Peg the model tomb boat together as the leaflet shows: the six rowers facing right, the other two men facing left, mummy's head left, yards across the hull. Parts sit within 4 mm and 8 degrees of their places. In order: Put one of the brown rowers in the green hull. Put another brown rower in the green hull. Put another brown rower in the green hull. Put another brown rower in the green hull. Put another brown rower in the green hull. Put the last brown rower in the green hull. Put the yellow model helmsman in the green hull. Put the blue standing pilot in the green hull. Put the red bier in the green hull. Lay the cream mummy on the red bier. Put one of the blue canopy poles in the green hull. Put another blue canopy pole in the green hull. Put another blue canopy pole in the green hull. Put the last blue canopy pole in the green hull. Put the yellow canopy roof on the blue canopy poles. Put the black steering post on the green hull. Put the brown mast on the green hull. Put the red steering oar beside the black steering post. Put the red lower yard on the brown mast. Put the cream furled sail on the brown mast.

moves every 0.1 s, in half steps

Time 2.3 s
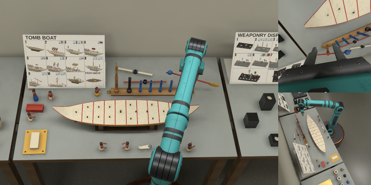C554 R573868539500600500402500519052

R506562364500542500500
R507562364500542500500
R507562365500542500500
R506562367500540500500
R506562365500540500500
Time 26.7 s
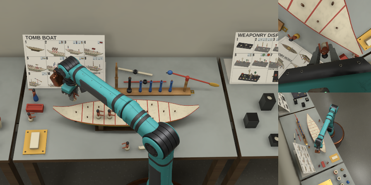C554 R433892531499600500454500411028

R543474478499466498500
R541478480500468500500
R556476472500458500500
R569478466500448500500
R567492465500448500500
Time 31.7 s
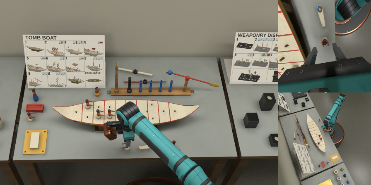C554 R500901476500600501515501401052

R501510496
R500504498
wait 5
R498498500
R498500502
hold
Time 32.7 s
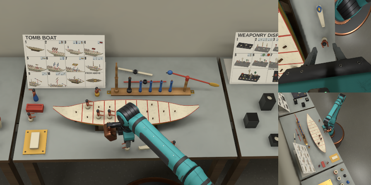C554 R500902476500600500515500401052

hold
R498498500
hold
hold
R500512498
R500530498
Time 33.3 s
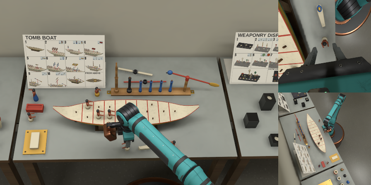C554 R500903476500600500515500401052

R500554498
R500572500
R500570500
R500558500
R498534500500500500500
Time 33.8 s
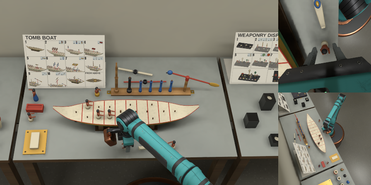C554 R500916476500600500515500401052

R500518498500500500460
R498506500500500500460
R500502498500500500460
hold
R500498500
R500492500
R498484500500504500500
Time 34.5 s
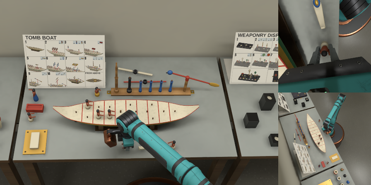C554 R500917476500600500515500401028

R490470498500522500500
R480460499500546500500
R462450501500574500500
R446444501500596500500
R436442502500604500500
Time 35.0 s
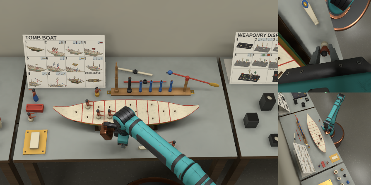C554 R495909476500600500480500402028

R437448500500600500500
R449460500500582500500
R460468501500564500500
R457468501500566500500
R449462504500580500500
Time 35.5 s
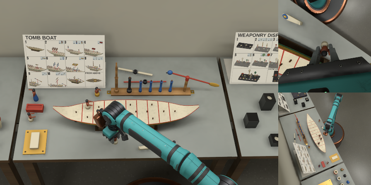C554 R484901477501600500430501429028

R433454510500600500500
R424450516500614500500
R419450524500622500500
R418454535500626500500
R422462546502626500500
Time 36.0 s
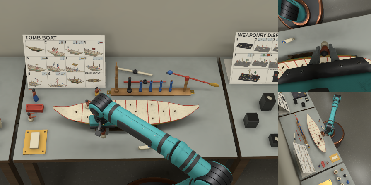C554 R470891480501600500400501499028

R429470555502622500500
R443480556502608500500
R457488553500590500500
R470494546500572500500
R478496541500562500500
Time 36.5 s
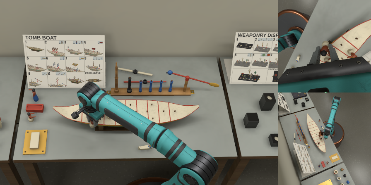C554 R458887491501600500425501566028

R474498549501572501500
R468502563503590500500
R466506570503600500500
R468512567501596498500
R479514547500572500500
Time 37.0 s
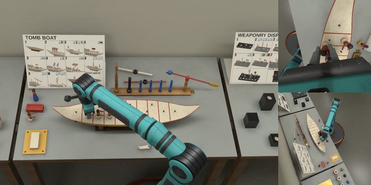C554 R452888504501600500476500597028

R487516526500546500500
R497512510
R500508502
hold
hold
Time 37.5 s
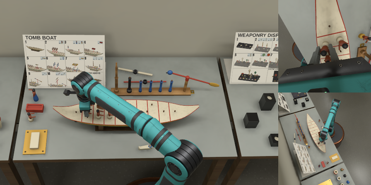C554 R450891507501600500496500600028

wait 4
R504496496
hold
hold
R502498498
hold
hold
R502506498490498502500
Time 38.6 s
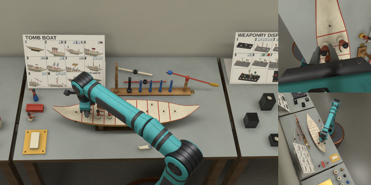C554 R450891507501600500496500600028

R504514498482494503500
R502520498480494503500
R502522498
R502518496
R502518498500500500514
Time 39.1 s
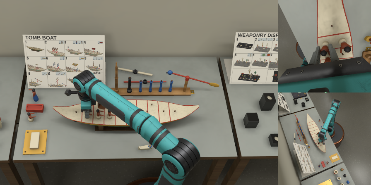C554 R450895507500599490493510599028

hold
hold
hold
R502496500
R502484500
R502468498
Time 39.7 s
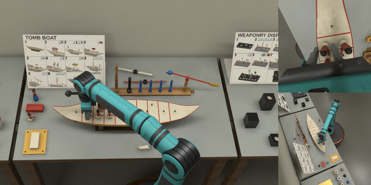C554 R450896507500600490493510599042

R502448498
R502434498
R502438498
R506450496
R525462492
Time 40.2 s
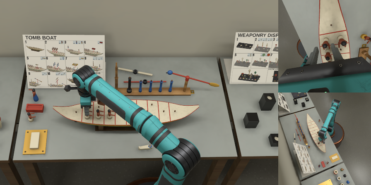C554 R451885507500600490493510599042

R549466486502500500510
R582470476502498500500
R606476470504498500500
R623484465504496500500
R629490464
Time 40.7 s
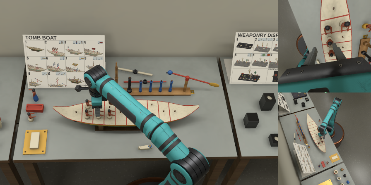C554 R466880503499600492492508599052

R634494463504496500500
R638498462
R640504461504496498500
R641508460
R639514460504496498500
